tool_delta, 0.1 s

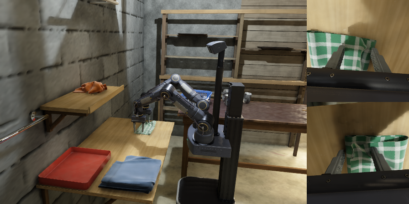R -60 748 2024, 1 100 0, 99 -1 -16, 56. L -103 747 1811, 0 100 0, -99 0 17, 56. Base. Camera 770, 1 27 96, 100 -2 0

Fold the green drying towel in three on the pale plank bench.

R504489500500500500500 L504512502500500500500 B500500500
